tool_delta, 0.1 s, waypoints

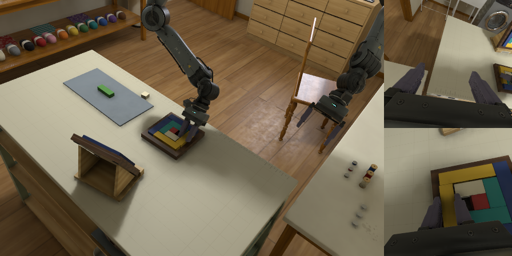R 59 894 911, -37 79 -49, -79 0 61, 28. L 475 687 761, -54 64 -54, -77 -13 62, 94. Base. Camera 939, 7 68 73, 100 -10 0

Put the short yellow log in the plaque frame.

R500499501500500500508 L500500500 B500500500
